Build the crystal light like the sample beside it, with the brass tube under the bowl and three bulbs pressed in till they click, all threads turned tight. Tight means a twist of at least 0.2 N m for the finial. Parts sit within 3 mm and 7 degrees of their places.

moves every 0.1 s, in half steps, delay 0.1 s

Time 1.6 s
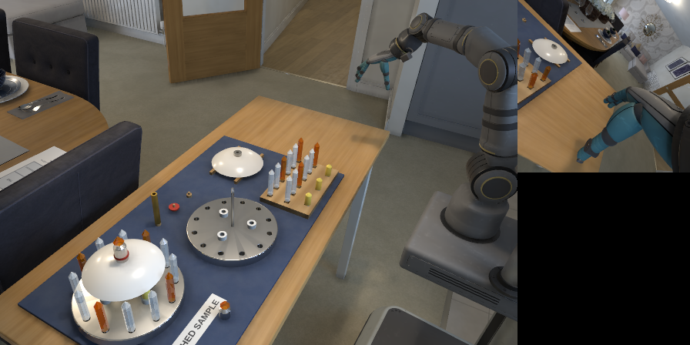C536 R594631551500600500417500556080t513490603i518589604m503590605e637582463

hold
B501504501
B503514504
R497500499 B505527507
B507540511
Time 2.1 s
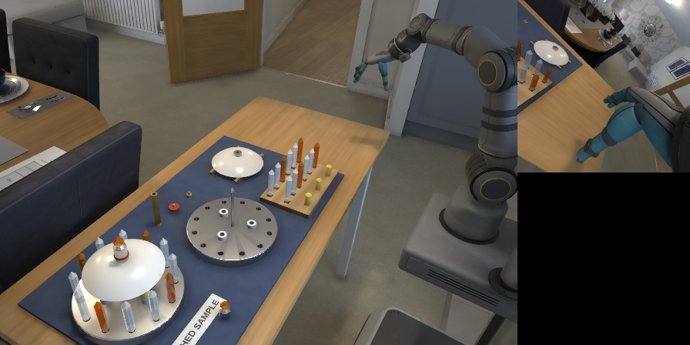C536 R591631549500600500417500556080t513490603i518589604m503590605e635582462

B509551514
B511559516
B511562517
B511562517
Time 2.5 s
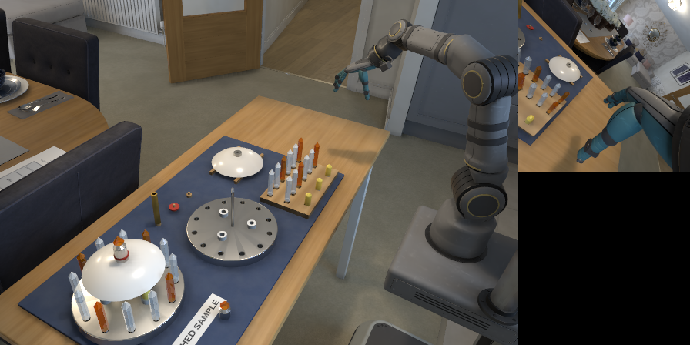C536 R568631526500600500414500552080t513490603i518589604m503590605e615582441

B511559516
B510552514
B508542512
B505530508
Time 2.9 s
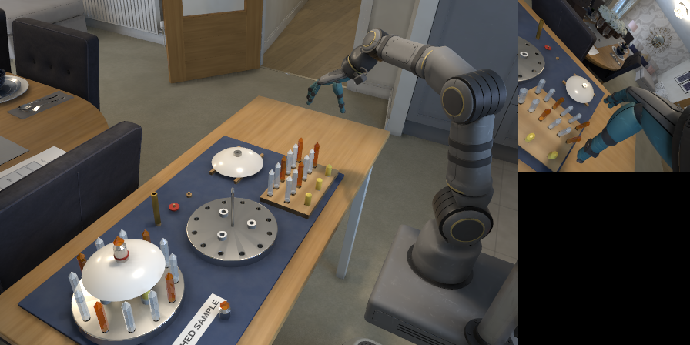C536 R550631508500600500412500548080t513490603i518589604m503590605e603582426

B503517504
hold
hold
hold
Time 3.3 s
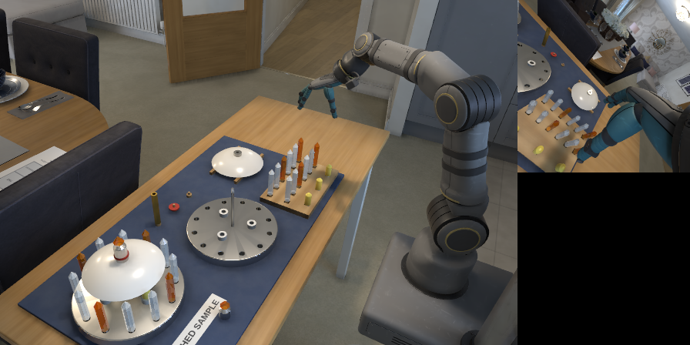C536 R545631502500600500412500547080t513490603i518589604m503590605e597582419

hold
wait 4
Ri501500500
Rm501500500
Ri502500500m502500500
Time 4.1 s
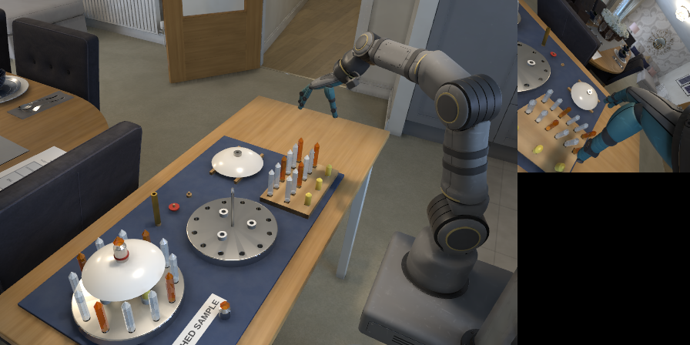C536 R545631502500600500412500547080t513490603i519589604m504590605e597582419

hold
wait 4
R499488492t500505501i500492501m500494500
R496476478500498500500t500511501i500486501m500489500
R493472447500496500500t500512501i500487500m500488500
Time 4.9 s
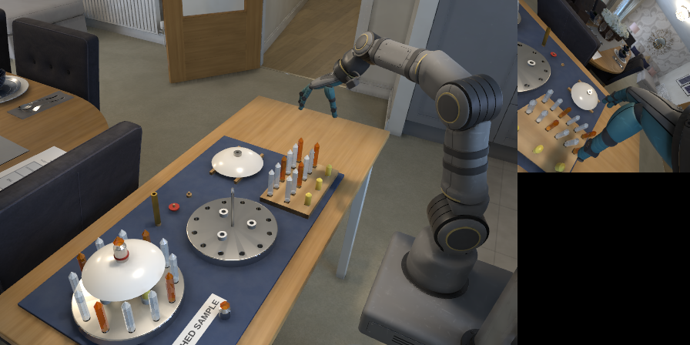C536 R545629501500600500412500547074t513495604i520580606m505584605e598581419

R489480416500492500500t500512500i500489500m500488500
R488506395500488500500t500511500i500488500m500488500
R488534391500486500500t500512500i500488500m500488500
R488568406500484500500t500512500i500490500m500488500
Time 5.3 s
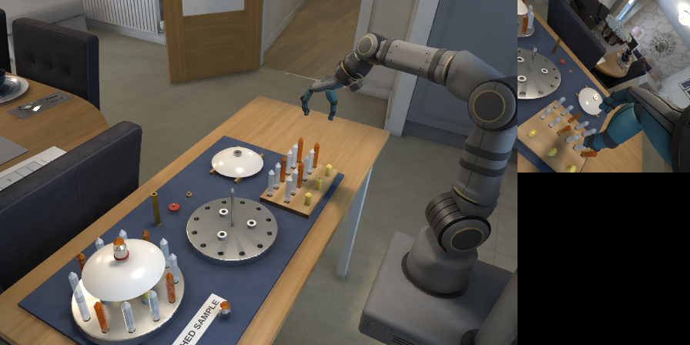C536 R544629487500600500410500543045t513509605i520565605m505568605e616581417

R489598427500482500500t500509500i500495500m500495500
R493620449500482500500t500503500m500495500
R495632465500482500500m500499500
R498636477500484500500t500507499i500495499m500495499
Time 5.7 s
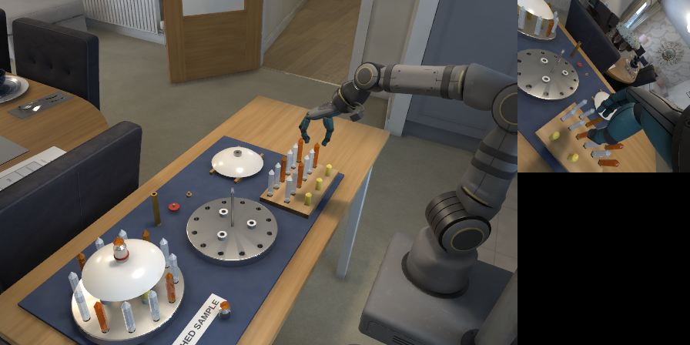C536 R542646478500600500406500534031t513517605i520560605m505561605e622581417

R496636484500484500500t500502500i500499500m500499500
R498620490500488500500t500507498i500497499m500496499
R500600496500490500500t500499500i500502500m500501500
R502582499
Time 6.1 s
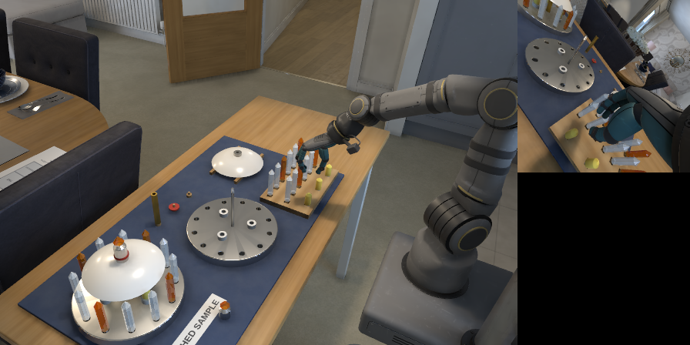C536 R542665475500600500404500527023t513522604i520557605m505558605e615581421

R501566502502494499500
R500556504
R501540502
R501526502
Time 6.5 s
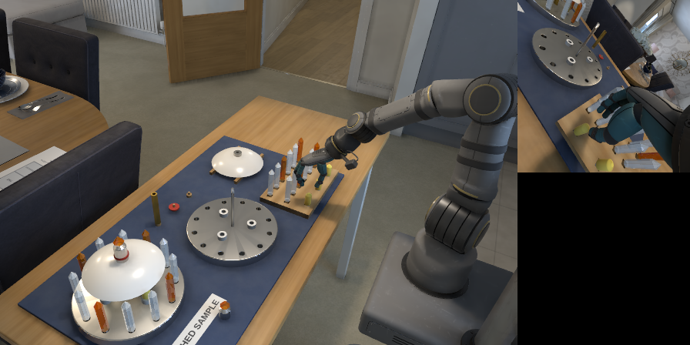C536 R542674475500600500403500525027t513520604i520559605m505560605e613582427

R500512500
hold
hold
hold
hold
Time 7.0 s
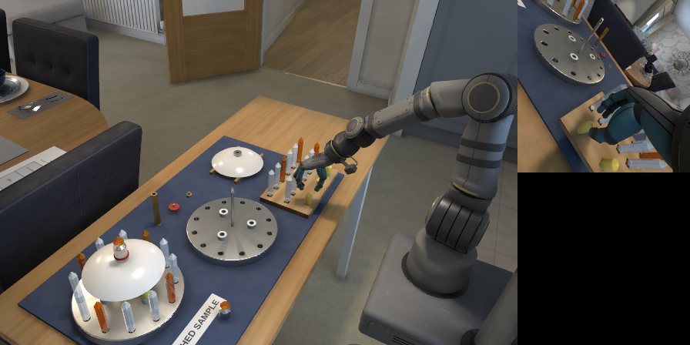C536 R542676475500600500403500525027t513520604i520559605m505560605e613582428

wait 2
R501518502
R503536501
R503550501
R502552499
R500538500
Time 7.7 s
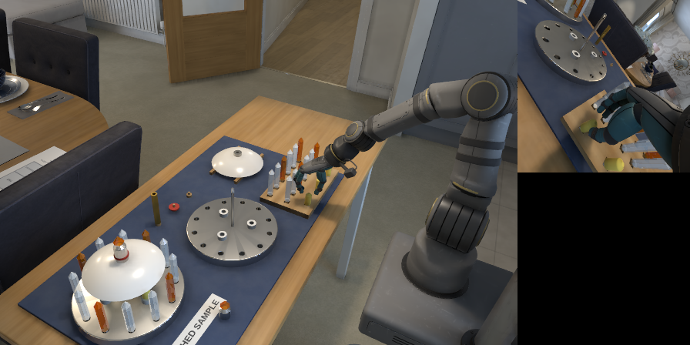C536 R542680475500600500403500525027t513520604i520559605m505560605e615584432

R500522500
hold
hold
hold
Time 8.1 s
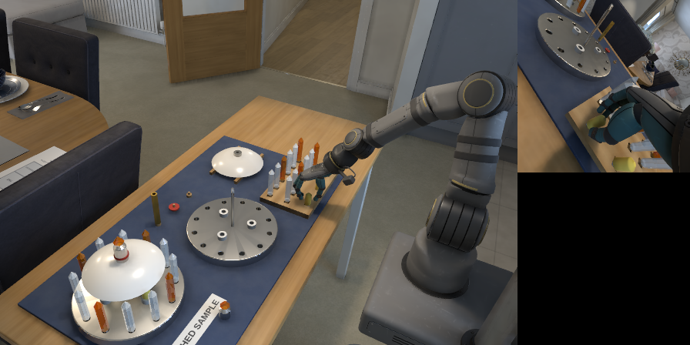C536 R542685475500600500403500525027t513520604i520559605m505560605e616586437

hold
Rt500505500i500496500m500496500
hold
Ri500496500m500496500
Rt500504500i500496500m500496500
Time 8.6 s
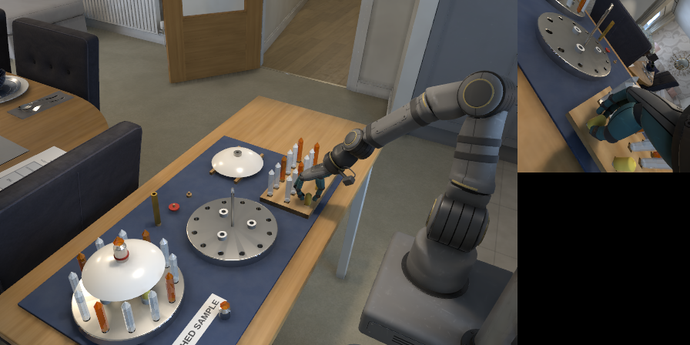C536 R542685475500600500403500525019t513524604i520556605m505556605e616586437

Ri500496500m500496500
Rt500503500i500496500m500496500
Rt500504500i500496500m500496500
Rt500499500i500496500m500501500
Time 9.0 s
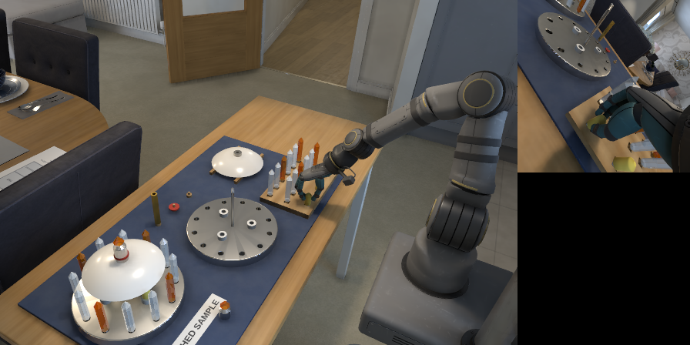C536 R542685475500600500403500525013t513526605i520551605m505552605e616586437

Rt500502500i499500500m500499500
Rt500507498i499499499m500497499
Rt501508498
Ri500498499
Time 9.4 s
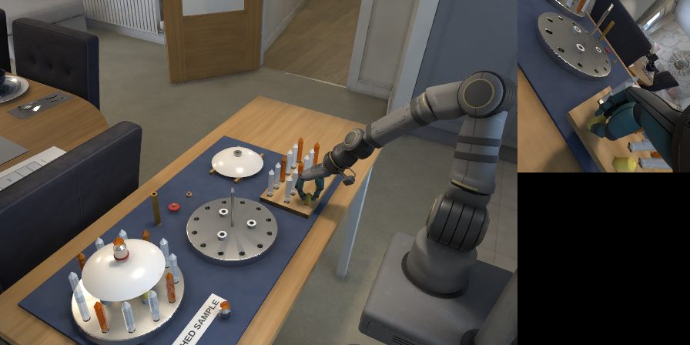C536 R542685475500600500403500525012t513527605i519551605m505552605e616586437

R500492500t500507498i500496499m500496498
R500476500
R497448499
R494416496m500496499e467468410
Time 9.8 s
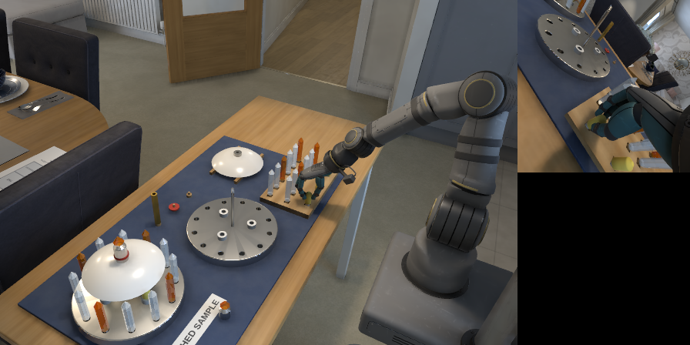C536 R542682475500600500403500525011t513527604i520551605m505552605e615585434

R489408489498500501500e461470399
R484418480497498499500t500508498e483480423
R480432476t501509497i499496499m500495498
R478438476
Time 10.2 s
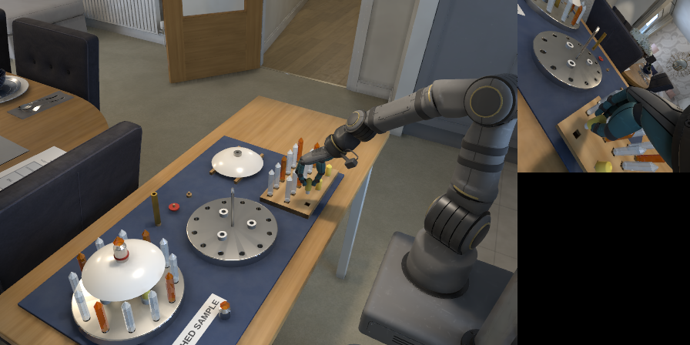C536 R540668473500600500403500524011t513527604i520551605m506552605e612581421

R471436468
R454430451
R435432431
R417440416
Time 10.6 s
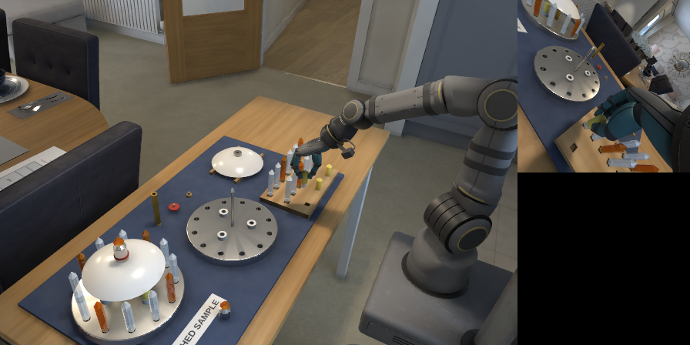C536 R534658466500600500403500524011t513528604i520551605m506552605e616581418

R402454411500498500500
R390470409
R383484414
R377492421
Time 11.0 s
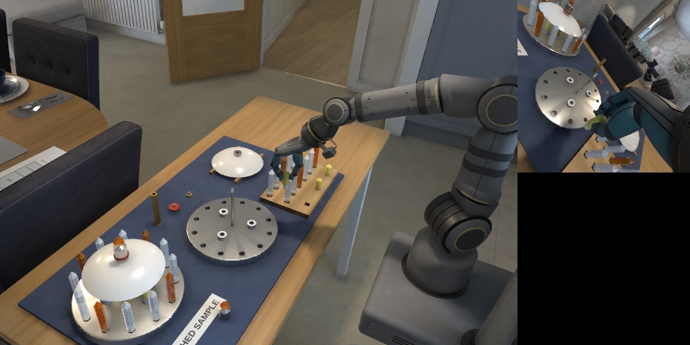C536 R521653455501600500403501524011t513528604i520551605m506552605e613580416

R374500428499498503500
R370506434
R371522442
R381548453
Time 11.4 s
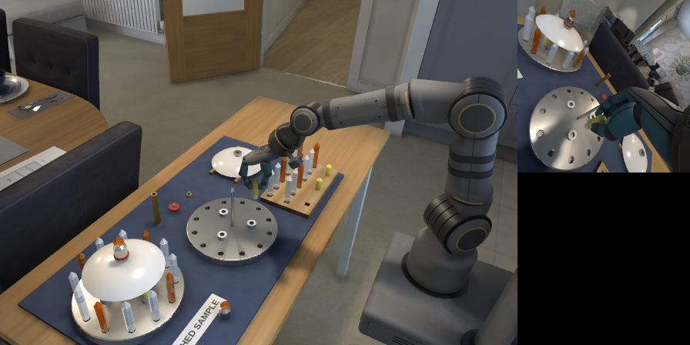C536 R499653443500600500403500523011t513528604i520551605m506552605e594582412

R398576464500498500500
R427600477
R454604487
R477590496
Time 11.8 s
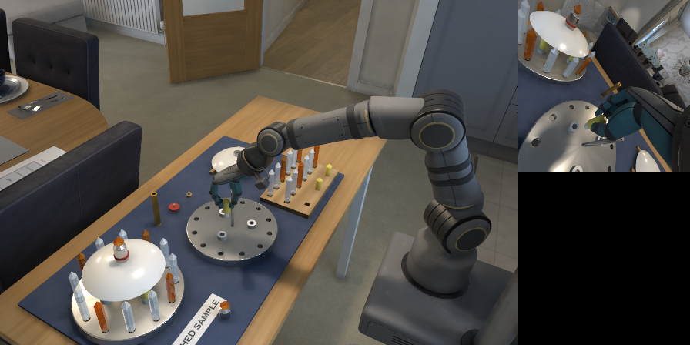C536 R486664438501600500402501522011t513528604i520551605m506552605e581586409

R491566499
R498540501
hold
hold
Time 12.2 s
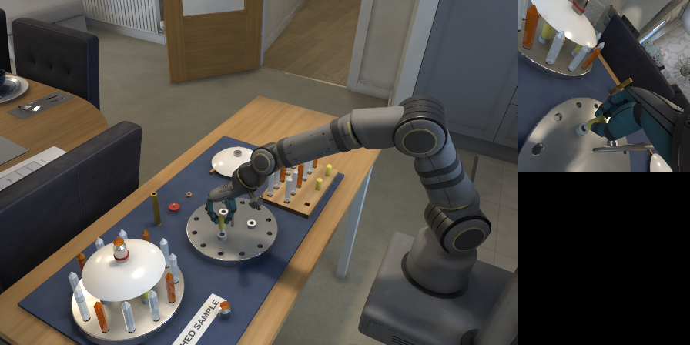C536 R484674437501600500402501522011t513528604i520550605m506552605e575590410

Rm499494498
hold
hold
hold
